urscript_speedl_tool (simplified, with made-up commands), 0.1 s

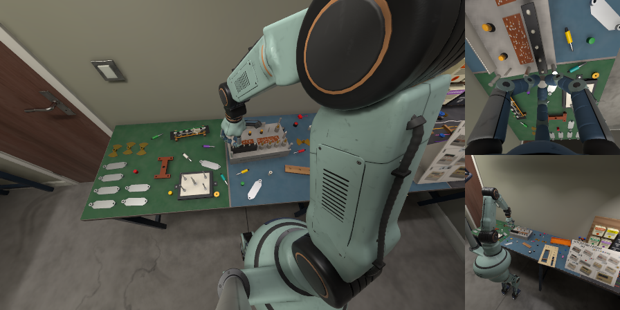R 4 553 388, -1 100 2, -54 1 -84, 11, tips 0 -13 146, 11 6 146, -12 7 146. Base. Head -5 60. Camera 713, 0 87 50, 100 0 0

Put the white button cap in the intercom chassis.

speedl(in_tool([0.001, 0.001, 0.020, 0.00, 0.00, 0.00]), a=5)
rq_move(255)
set_thumb([0.000, 0.000, 0.000])
set_index([0.000, 0.000, 0.000])
set_middle([0.000, 0.000, 0.000])
set_base([0.000, 0.000, 0.00])
set_head([0.00, 0.00])
